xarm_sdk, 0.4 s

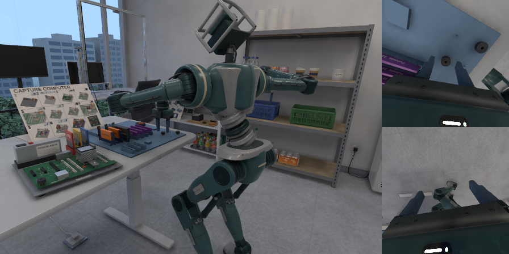R 140 -498 167, 1 1 -100, -91 -42 -1, 110. L 357 145 41, 0 -1 -100, -91 -42 0, 51. Base. Camera -645 826 413, 72 -64 -28, -66 -75 3
right.set_servo_cartesian([140.5, -497.9, 167.3, -179.2, 0.1, -65.2])
right.set_gripper_position(850)
left.set_servo_cartesian([356.7, 145.3, 41.0, 180.0, -0.3, -65.5])
left.set_gripper_position(392)
base.move(0.0, 0.0, 0.0)

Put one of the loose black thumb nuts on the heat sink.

right.set_servo_cartesian([140.4, -498.0, 167.3, -179.2, 0.1, -65.2])
left.set_servo_cartesian([356.5, 144.2, 29.9, 180.1, -0.4, -65.5])
left.set_gripper_position(323)
